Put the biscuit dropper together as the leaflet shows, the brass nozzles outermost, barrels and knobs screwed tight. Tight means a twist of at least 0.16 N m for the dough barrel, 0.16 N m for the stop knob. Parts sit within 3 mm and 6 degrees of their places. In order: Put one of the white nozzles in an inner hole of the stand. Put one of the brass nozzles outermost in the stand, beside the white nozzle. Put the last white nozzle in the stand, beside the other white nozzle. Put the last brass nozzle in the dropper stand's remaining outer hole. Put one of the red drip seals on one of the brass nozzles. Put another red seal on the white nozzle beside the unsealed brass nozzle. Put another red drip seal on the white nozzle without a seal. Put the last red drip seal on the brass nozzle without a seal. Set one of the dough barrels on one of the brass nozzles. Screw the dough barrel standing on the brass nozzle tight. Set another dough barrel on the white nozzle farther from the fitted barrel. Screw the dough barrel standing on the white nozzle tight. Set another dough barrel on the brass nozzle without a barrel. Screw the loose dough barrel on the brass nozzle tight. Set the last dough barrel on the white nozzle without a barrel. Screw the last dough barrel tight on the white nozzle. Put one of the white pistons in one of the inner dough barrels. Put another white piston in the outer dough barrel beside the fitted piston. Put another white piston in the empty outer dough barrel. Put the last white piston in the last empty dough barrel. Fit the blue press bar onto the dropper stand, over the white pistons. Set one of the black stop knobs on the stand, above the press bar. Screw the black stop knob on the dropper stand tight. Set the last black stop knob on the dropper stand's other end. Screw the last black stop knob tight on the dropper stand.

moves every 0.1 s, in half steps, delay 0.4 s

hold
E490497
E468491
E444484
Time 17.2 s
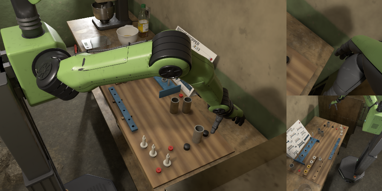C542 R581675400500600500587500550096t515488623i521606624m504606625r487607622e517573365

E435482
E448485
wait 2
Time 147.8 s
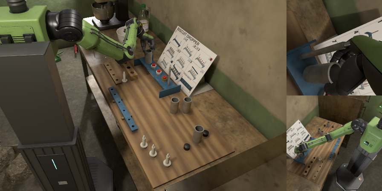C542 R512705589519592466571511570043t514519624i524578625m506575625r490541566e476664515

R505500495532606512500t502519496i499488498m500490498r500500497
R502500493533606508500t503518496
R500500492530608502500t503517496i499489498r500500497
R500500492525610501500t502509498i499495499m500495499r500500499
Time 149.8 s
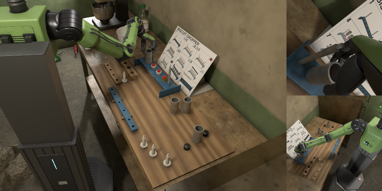C542 R512706589513594468577511563045t515517624i524578626m507577625r490541566e476664515

R505498495533606514500t502516496i499491498m499490497r500500497
R504498491531608508500t502517496i499490498m499489497r500500497
R501498489530608504500t502518496i499490498m500488497r500500497
R497498490525610501500t500509498i499495499m500494499r500500499
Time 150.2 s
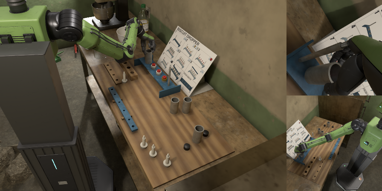C542 R512706589503596473588510545042t515519624i524576626m506576625r490541566e476662518

R496500493519612501500t499500500i500501500m500501501r500500502
R495500497511588501500t498499500i500502500m500502501
R496498499504542501500t498498500i500503500m500503500
R498498499498486501500t499497500i500504500m500503500
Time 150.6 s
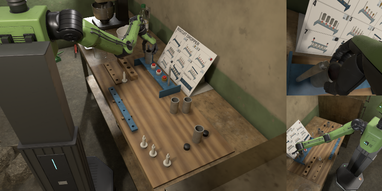C542 R513706589487599502595513471039t517521624i524575625m506575624r490541562e474658524

R500498500494432500500t500495500i499504500m500504500
R501498504485400500500t500495500i499503500r500500501
R500500506477390500500m500501500
R498500509472390497500r500500501
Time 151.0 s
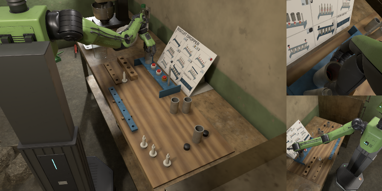C542 R512706589490599514570517431045t515519624i524578625m506579625r490541564e472655529

R496502509469392494500t500499500r500500501
R494502508468394490500t500505500i500495500m500495500
R491502506467394484500
R491502505475418484500i500495500m500495500
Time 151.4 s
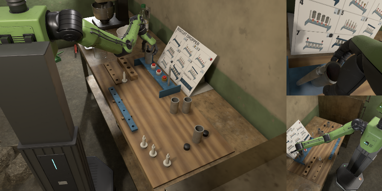C542 R512705588487599496598513483053t515514624i523581625m506582625r490541565e475660522

R494500502487460491500t500504500i500495500m500495500
R500500500505514503500i501500500m501500500
R504500499520566513500t500499500i500499500m500499500
R505500496529596517500t501506499i499496499m500496498r500500499
